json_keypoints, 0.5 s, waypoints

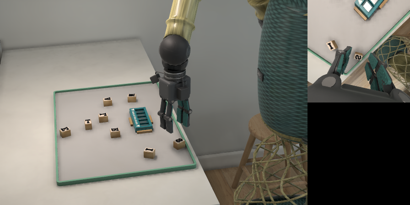R 530 223 88, 0 0 -100, -87 -48 0, 50. Camera 728 1558 840, -9 -89 -45, -99 11 -3
{"arm": {"points": [529.7, 222.5, 208.3, 560.8, 239.5, 88.4, 499.6, 205.7, 88.2]}}

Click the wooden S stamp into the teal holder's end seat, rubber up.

{"arm": {"points": [526.5, 222.2, 157.2, 557.2, 239.6, 37.4, 496.9, 205.5, 37.1]}}
